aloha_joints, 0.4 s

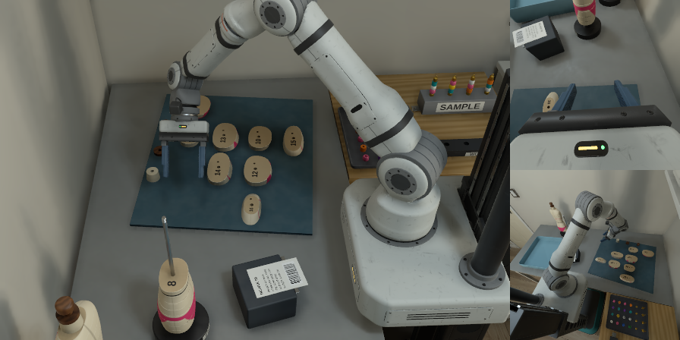R joints 34 43 99 40 70 35, 536 -158 148, 5 69 -72, 100 -7 0, 72. Torso joints 538. Base. Camera 404 871 1153, -2 -72 -70, -100 4 0
[0.591, 0.749, 1.719, 0.696, 1.215, 0.614, 0.65, 0.538, 0.000, 0.000, 0.000]

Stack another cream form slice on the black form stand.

[0.745, 0.930, 1.420, 0.572, 1.336, 0.614, 0.65, 0.538, 0.000, 0.000, 0.000]
